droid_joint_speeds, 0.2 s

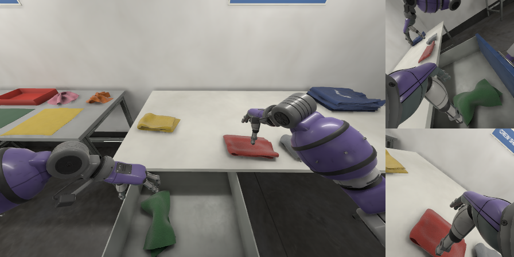R joints 67 43 -29 110 34 -81 34, 587 -232 938, 14 0 -99, 99 1 14, 96, tips 15 -12 123, 21 104 125, 4 106 125, -13 107 122. L joints 81 74 -72 126 90 -48 -31, 373 177 851, -2 0 -100, -27 96 1, 93, tips 15 7 124, 23 -101 126, 6 -102 125, -10 -41 66. Torso joints 400. Base. Head 0 40. Camera 181 0 1289, 76 0 -65, 0 -100 0

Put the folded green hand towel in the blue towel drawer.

[0.00, 0.00, 0.00, 0.01, 0.00, -0.01, 0.00, 0.00, 0.000, 0.000, 0.000, 0.000, 0.000, 0.000, 0.000, 0.000, 0.000, 0.000, 0.000, 0.000, 0.13, 0.00, -0.17, 0.14, -0.66, 0.12, 1.12, 0.12, 0.000, -0.023, 0.006, 0.002, 0.013, 0.003, 0.000, 0.019, 0.002, -0.002, -0.003, -0.007, -0.001, 0.000, 0.000, 0.00, 0.00, 0.00]
